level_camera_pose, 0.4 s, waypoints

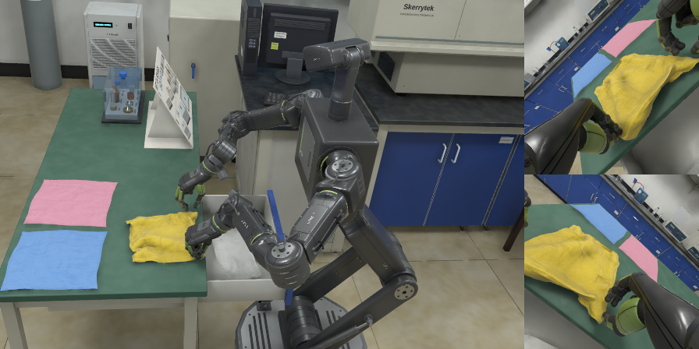R -136 1073 1425, 1 100 0, -98 1 -21, 16, tips 15 32 124, 24 63 125, 6 63 125, -10 40 65, -22 39 59. L -90 1086 1208, -1 100 0, 100 1 -4, 0, tips 14 -42 124, 26 -46 124, 7 -47 126, -10 -43 56, -22 -42 51. Base. Camera 1918, 5 55 84, 100 -9 0
R466768606501600500402501479016t500500500i500500500m500500500r500500500l500500500 L478772552499600500600501496000t500500500i500500500m500500500r500500500l500500500 B500500500

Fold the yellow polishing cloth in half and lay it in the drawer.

R466774606501600500402501482020t500497500i500501501m500501500r500500501l500500501 Lt505472486i493513494m497514491
